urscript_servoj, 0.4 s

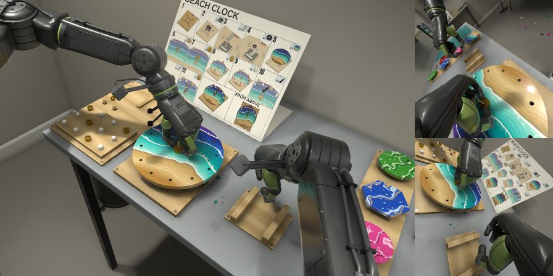R joints 98 42 -96 86 107 -55 -19, 553 -126 79, 0 0 -100, 50 86 0, 10, tips 17 29 106, 17 65 107, 6 43 74, -10 40 66, -22 39 60. L joints 100 40 -105 93 118 -49 -36, 496 91 38, -1 1 -100, -21 98 1, 12, tips 20 -28 107, 18 -64 108, 6 -45 63, -10 -43 56, -22 -41 51. Torso joints 337. Base. Camera 204 -349 571, 48 56 -68, 79 -61 6
servoj([1.7172, 0.7247, -1.6727, 1.5077, 1.8750, -0.9513, -0.3267]) # right
rq_move(227) # right
set_thumb([0.017, 0.029, 0.106]) # right
set_index([0.017, 0.065, 0.107]) # right
set_middle([0.006, 0.043, 0.074]) # right
set_ring([-0.010, 0.040, 0.066]) # right
set_little([-0.022, 0.039, 0.060]) # right
servoj([1.7524, 0.7044, -1.8393, 1.6290, 2.0634, -0.8604, -0.6197]) # left
rq_move(223) # left
set_thumb([0.020, -0.028, 0.107]) # left
set_index([0.018, -0.064, 0.108]) # left
set_middle([0.006, -0.045, 0.063]) # left
set_ring([-0.010, -0.043, 0.056]) # left
set_little([-0.022, -0.041, 0.051]) # left
set_torso([0.337])
set_base([0.000, 0.000, 0.0000])

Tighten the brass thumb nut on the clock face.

servoj([1.7173, 0.7252, -1.6728, 1.5087, 1.8746, -0.9511, -0.3262]) # right
set_thumb([0.018, 0.028, 0.106]) # right
set_ring([-0.010, 0.040, 0.065]) # right
set_little([-0.021, 0.039, 0.060]) # right
servoj([1.7504, 0.7032, -1.8378, 1.6279, 2.0647, -0.8623, -0.6236]) # left
rq_move(209) # left
set_thumb([0.018, -0.024, 0.107]) # left
set_index([0.018, -0.069, 0.108]) # left
set_middle([0.006, -0.044, 0.068]) # left
set_ring([-0.010, -0.041, 0.060]) # left
set_little([-0.022, -0.041, 0.054]) # left
set_base([0.000, 0.000, -0.0002])
